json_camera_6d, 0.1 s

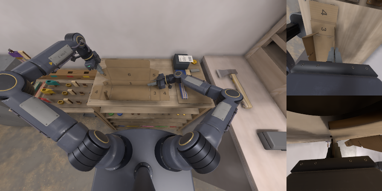R 46 -89 820, -92 18 35, -2 86 -51, 3. L -278 -161 705, 25 48 84, -5 -86 51, 2. Base. Head 1 60. Camera 692, 0 -50 -87
{"right": {"position": [0.046, -0.089, 0.820], "rotation": [0.390, 0.476, 0.788, -0.025, 0.861, -0.508], "gripper": 0.003}, "left": {"position": [-0.278, -0.161, 0.705], "rotation": [-0.968, 0.169, 0.187, -0.052, -0.861, 0.506], "gripper": 0.002}, "base": [0.000, 0.000, 0.000], "head": [0.016, 1.043]}

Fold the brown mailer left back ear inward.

{"right": {"position": [0.043, -0.089, 0.821], "rotation": [0.401, 0.469, 0.787, -0.025, 0.864, -0.502], "gripper": 0.000}, "left": {"position": [-0.274, -0.168, 0.710], "rotation": [-0.946, -0.044, 0.321, 0.208, -0.843, 0.496], "gripper": 0.000}, "base": [0.000, 0.000, 0.000], "head": [0.016, 1.043]}
